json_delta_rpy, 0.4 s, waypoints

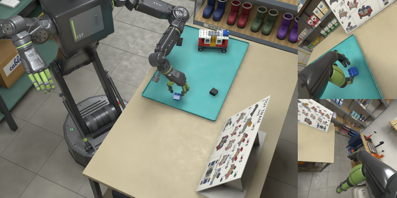R 368 -327 1262, 0 0 -100, 100 0 0, 96, tips 15 -12 123, 21 106 124, 4 106 125, -13 107 122, -28 104 102. L 477 247 869, -1 1 -100, -78 -63 0, 38, tips 15 -20 124, 24 -73 125, 6 -73 125, -10 -40 66, -22 -39 60. Base. Camera 1391 -532 2323, -52 34 -78, 58 81 -3

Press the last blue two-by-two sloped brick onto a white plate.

{"right": {"position": {"x": 0.8, "y": -0.1, "z": -0.2}, "thumb": {"thumb_x": -0.1, "thumb_y": 0.1, "thumb_z": 0.0}}, "left": {"position": {"x": 0.0, "y": 0.0, "z": -24.0}, "rotation": {"roll": 0.0, "pitch": -0.1, "yaw": -0.2}, "grip": 0.33, "thumb": {"thumb_x": 0.0, "thumb_y": -5.0, "thumb_z": 0.0}, "index": {"index_x": 0.0, "index_y": 5.0, "index_z": 0.0}, "middle": {"middle_x": 0.0, "middle_y": 5.0, "middle_z": 0.0}, "ring": {"ring_x": -0.1, "ring_y": -0.2, "ring_z": -0.7}, "little": {"little_x": 0.2, "little_y": 0.0, "little_z": 0.0}}}
